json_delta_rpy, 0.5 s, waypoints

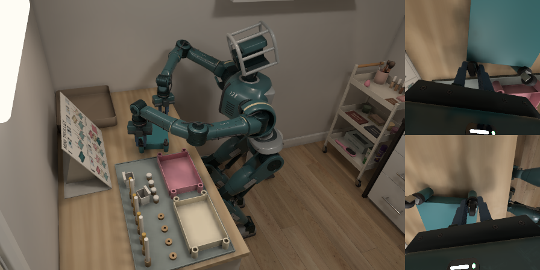R 442 -124 55, 1 0 -100, -97 -24 -1, 24. L 576 111 54, 0 -1 -100, -98 18 0, 24. Base. Camera 592 1320 1049, -20 -76 -61, -98 21 7

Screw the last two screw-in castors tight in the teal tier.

{"right": {"position": {"x": -0.1, "y": -0.9, "z": -0.1}, "rotation": {"roll": 0.0, "pitch": 0.2, "yaw": -6.1}, "grip": 0.41}, "left": {"position": {"x": -0.4, "y": 0.1, "z": -0.2}, "rotation": {"roll": 0.0, "pitch": 0.0, "yaw": -5.2}, "grip": 0.01}, "base": {"forward": 0.0, "left": 0.1, "turn_left": 0.0}}
